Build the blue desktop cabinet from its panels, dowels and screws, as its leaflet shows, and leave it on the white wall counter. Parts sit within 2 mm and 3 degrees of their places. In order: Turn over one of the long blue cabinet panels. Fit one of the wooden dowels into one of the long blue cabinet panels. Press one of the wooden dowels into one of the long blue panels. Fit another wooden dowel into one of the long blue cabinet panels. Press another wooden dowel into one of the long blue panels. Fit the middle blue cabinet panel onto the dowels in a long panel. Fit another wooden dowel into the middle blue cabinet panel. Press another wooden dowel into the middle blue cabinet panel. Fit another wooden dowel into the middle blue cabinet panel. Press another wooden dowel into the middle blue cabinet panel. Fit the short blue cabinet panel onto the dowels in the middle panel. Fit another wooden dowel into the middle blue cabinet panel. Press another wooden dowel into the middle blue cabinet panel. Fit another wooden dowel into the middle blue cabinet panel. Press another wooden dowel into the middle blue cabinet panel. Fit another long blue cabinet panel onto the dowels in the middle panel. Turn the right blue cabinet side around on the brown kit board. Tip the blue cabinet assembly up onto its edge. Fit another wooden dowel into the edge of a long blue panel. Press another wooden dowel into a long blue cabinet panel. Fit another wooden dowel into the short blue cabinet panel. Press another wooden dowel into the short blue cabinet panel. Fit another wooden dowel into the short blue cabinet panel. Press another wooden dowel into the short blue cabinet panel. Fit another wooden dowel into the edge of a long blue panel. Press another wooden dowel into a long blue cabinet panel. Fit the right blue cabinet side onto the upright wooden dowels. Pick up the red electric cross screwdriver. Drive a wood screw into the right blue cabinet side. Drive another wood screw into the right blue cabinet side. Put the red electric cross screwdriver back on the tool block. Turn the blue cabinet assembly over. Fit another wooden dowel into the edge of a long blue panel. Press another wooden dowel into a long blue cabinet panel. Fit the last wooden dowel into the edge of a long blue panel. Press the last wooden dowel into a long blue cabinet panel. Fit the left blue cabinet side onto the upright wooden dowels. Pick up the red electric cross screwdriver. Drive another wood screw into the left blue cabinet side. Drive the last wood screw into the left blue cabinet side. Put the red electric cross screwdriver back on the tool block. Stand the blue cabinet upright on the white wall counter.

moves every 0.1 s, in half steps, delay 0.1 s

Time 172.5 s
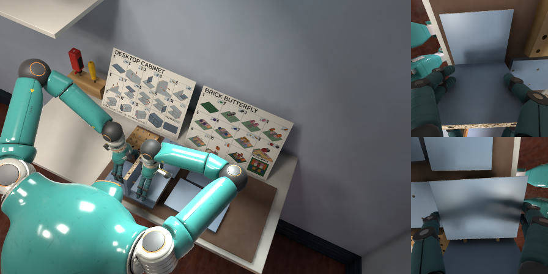C554 R485796406501600500459501409126t500421644i512579643m488579643e553726377 L462796415522597490551498586088t500553646i512449647m488448647e392696441

Rt500493495i500505496m500505496
Rt500495497i500503498m500503498
Rt500498498i500501500m500501500
Ri500499501m500499501
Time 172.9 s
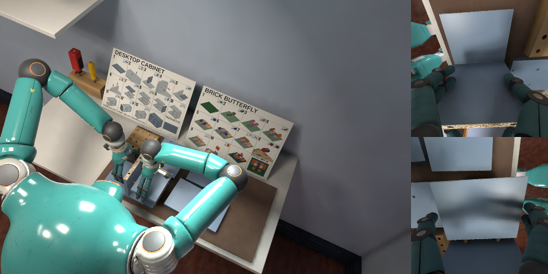C554 R485796406501600500459500409126t500416640i512584641m488584641e553726377 L462796415522597490551498586088t500553646i512449647m488448647e392696441

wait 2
R500498500
R500492500
R500484500
R500476500
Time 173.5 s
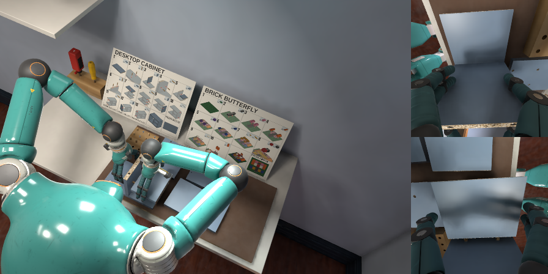C554 R485795406501600500459500409126t500416640i512582642m488583642e553726377 L462796415522597490551498586088t500553646i512449647m488448647e392696441

R503470499t500504502i500496502m500496502
R512474495503498505500t500512505i500488505m500488505
R522484490504496508500
R529494486503496509500i500491503m500491503
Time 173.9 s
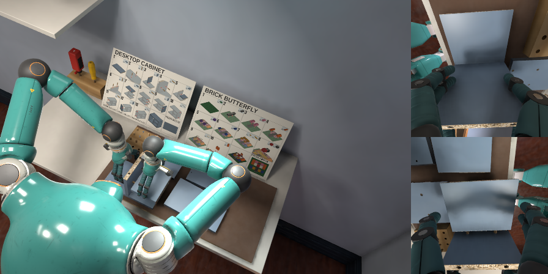C554 R487789405499600501460501408126t500423643i512576645m488576645e555723375 L462796416522597490551498586088t500553646i512449647m488448647e391696441

R532500485503496509500t500504501i500490501m500490501
R532502485505496510500t500503501i500487501m500487501
R532502485505494510500t500505500i500489500m500489500
R532504485505494510500t500510500i500495500m500495500e536496446
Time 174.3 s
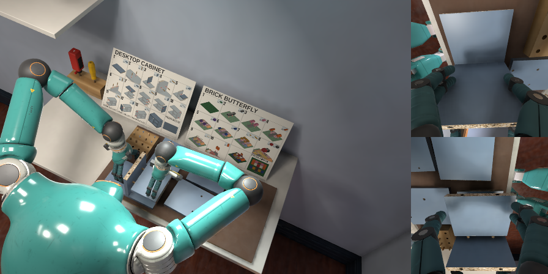C554 R494789402491599505463501407115t500430646i512562647m488562647e564723365 L462796415522597490551498586088t500553646i512449647m488448647e391696441

R534504485505496510500t500509500i500501500m500501500
R534502485503496509500t500505502i500494501m500494501
R532504485503496511500t500499500i500499500m500499500
R529508486505496510500t500502500
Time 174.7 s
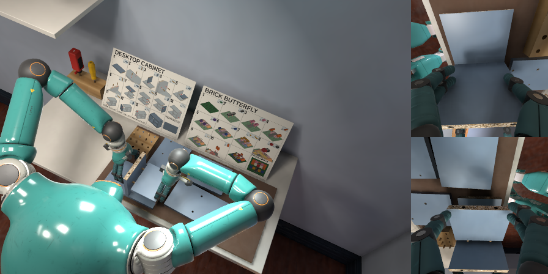C554 R501789398482598508466501406102t500438647i512557647m488557647e572723350 L462796415522597490551498586088t500553646i512449647m488448647e392696441

R525514487504496508500t500510500i500494500m500494500
R513522493503496505500t500503499i500501499m500501499
R500528500t500507500i500495500m500495500
R490524505t500497499i500504500m500504500
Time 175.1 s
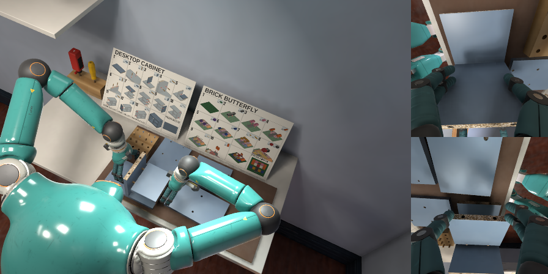C554 R504793397478597510469502405094t500444646i512555647m488555647e575724344 L462796415522597490551498586088t500553646i512449647m488448647e392695441

R487514507i500503500m500503500
R487506507
R491502503
R495500503
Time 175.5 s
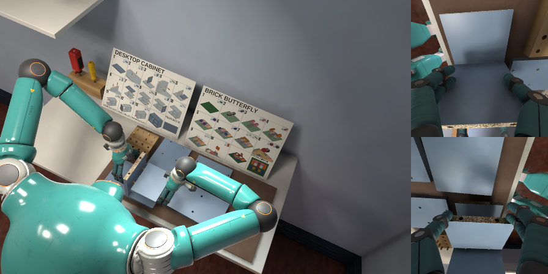C554 R502796398478597510469502405099t500442645i512558647m488558647e574727347 L462796415522597490551498586088t500553646i512449647m488448647e392695441

Rt500499500
L500500500
hold
Rt500499500
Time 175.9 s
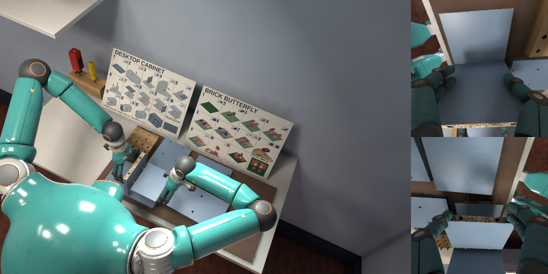C554 R502796398478597510468502405099t500441645i512558647m488558647e574727348 L463796415522597490551498586088t500553646i512449647m488448647e392695441

R497500501 L503500499
R491500503 L505500497
R486500506t500499500 L509500497
R482498509 L512500495
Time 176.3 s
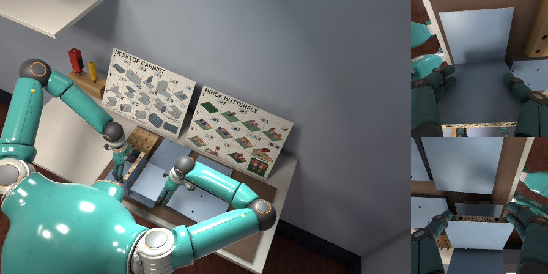C554 R501796398478597510468502405100t500441645i512558647m488558647e573728348 L463796415521597490550498587088t500553646i512449647m488448647e392695441

R478498510 L517500493
R474498511501498504500 L520500489
R469498513 L525500487t500500499
R464498514t500498500 L529498486
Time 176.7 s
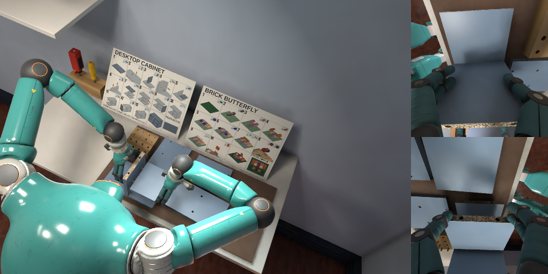C554 R500796399480598509467502405100t500442646i512558647m488559646e573728350 L463796415520598491550498587088t500553646i512449647m488448646e393695440

R464498514502494507500 L529498486497506495500
R467498513502486507500t500497500 L530498484498514493500
R467498513502490507500m500498501 L530498484499512491500t500500501e519500500
R465498510503506509500t500496500 L530498484497496491500e522496496
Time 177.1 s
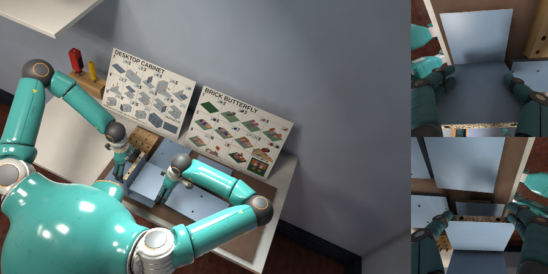C554 R500796400481598508468502405099t500442646i512558647m488559646e572728352 L463796416518598491550498586088t500553644i512449647m488447646e394695440

R465498510503506509500m500497501 L530498484496496492500
R469498511501490509500 L532498485496512492500t500501501
R469496511503488509500t500496499m500495501 L532496485m500503501
R469496511504506508500e493500515 L532496485497496491500t500502501
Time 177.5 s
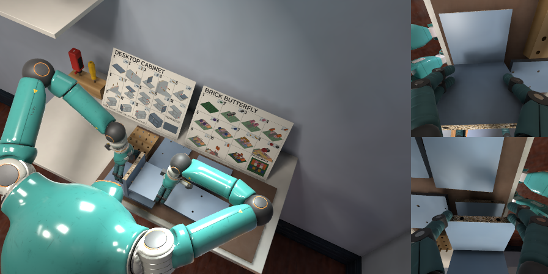C554 R499796399481598508468501405101t500441646i512558647m488560646e572728352 L463796416518598491550498586087t500552645i512449647m488447646e395694440

R469496511504510508500m500496501 L533496483497492491500m500503501
R471496512504500508500m500494501 L532496485497500491500m500504501
R471496512504496508500m500493502 L532496485497504491500t500502500
Rm500492502 Lm500504501
